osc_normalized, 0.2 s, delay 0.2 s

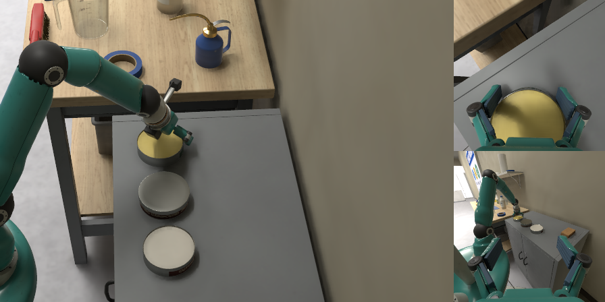R 381 -57 289, -12 99 -9, 99 12 -2, 96. L 141 690 15, -6 47 -88, 99 15 1, 96. Camera 961 -238 1349, -38 55 -75, 78 62 6

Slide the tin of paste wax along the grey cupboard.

[0.000, 0.000, 0.000, 0.000, 0.000, 0.000, -1.00, -0.008, 0.038, 0.076, 0.000, 0.000, 0.000, -1.00]
